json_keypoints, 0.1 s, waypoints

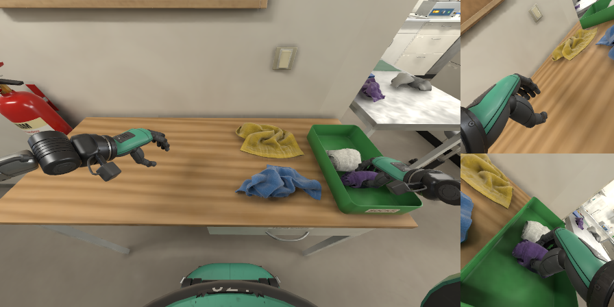R 405 -449 869, 20 -1 -98, 98 0 20, 14, tips 14 33 124, 22 62 125, 4 62 125, -13 58 122, -28 59 109. L 438 222 951, 25 -15 -96, -83 48 -29, 44, tips 15 -18 124, 21 -77 125, 4 -76 125, -12 -77 121, -27 -78 109. Base. Head 0 43. Camera 126 0 1316, 66 0 -75, 0 -100 0
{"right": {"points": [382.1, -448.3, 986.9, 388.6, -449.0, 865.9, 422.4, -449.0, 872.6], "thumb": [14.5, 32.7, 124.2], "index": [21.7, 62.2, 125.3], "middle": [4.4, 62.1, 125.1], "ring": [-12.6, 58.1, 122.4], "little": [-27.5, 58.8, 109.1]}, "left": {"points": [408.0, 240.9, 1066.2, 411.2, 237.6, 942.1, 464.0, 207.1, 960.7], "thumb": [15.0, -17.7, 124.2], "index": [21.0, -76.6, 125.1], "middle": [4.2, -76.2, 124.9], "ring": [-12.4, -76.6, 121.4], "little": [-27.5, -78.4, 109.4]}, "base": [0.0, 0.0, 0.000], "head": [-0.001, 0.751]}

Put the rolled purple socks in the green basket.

{"right": {"points": [398.1, -448.3, 977.3, 409.2, -449.1, 857.4, 429.7, -449.0, 861.1], "thumb": [16.3, 43.9, 121.2], "index": [21.2, 55.8, 123.5], "middle": [4.4, 58.9, 124.0], "ring": [-12.1, 57.1, 121.3]}, "left": {"points": [407.7, 242.0, 1066.7, 410.3, 239.0, 942.4, 464.2, 207.9, 961.3], "thumb": [15.1, -16.6, 124.0], "middle": [4.1, -76.2, 124.9], "ring": [-12.4, -76.8, 121.4], "little": [-27.4, -78.2, 109.4]}, "base": [0.2, 0.6, 0.000], "head": [0.005, 0.749]}
